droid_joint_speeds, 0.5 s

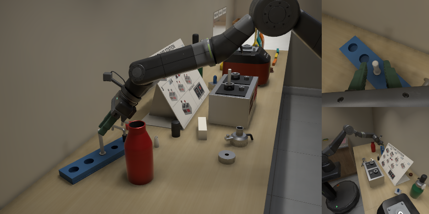R joints -13 66 40 19 34 152, 886 171 114, 58 32 -75, 48 -87 0, 30. Torso joints 454. Base. Camera 401 873 540, 35 -85 -40, -93 -36 -4

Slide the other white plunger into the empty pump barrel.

[-0.01, 0.09, -0.07, 0.00, -0.02, 0.00, 0.72, 0.000, 0.000, 0.000, 0.000]
